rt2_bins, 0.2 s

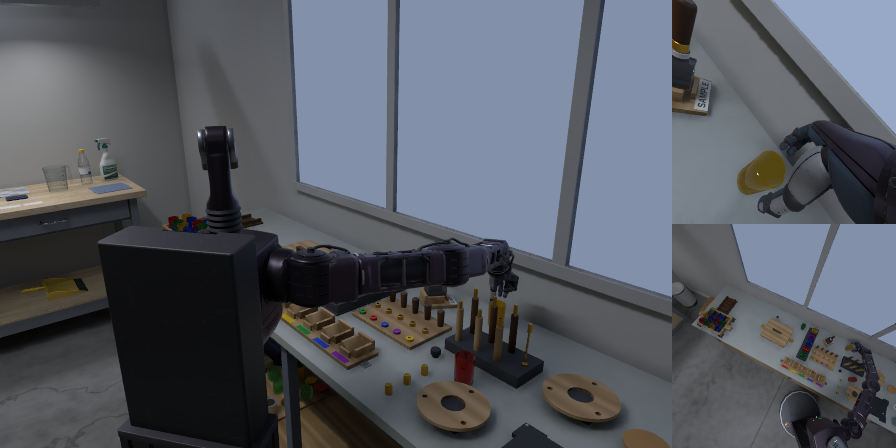R 585 -546 93, 0 0 -100, 92 -40 0, 59, tips 13 3 105, 20 75 106, 5 75 105, -8 33 56, -18 32 50. Base. Camera -736 -443 732, 92 26 -31, 26 -96 -2

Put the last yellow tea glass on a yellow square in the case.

0 130 127 120 128 128 128 57 128 128 128 128 128 128 128 128 128 128 128 128 128 128 128 128 128 128
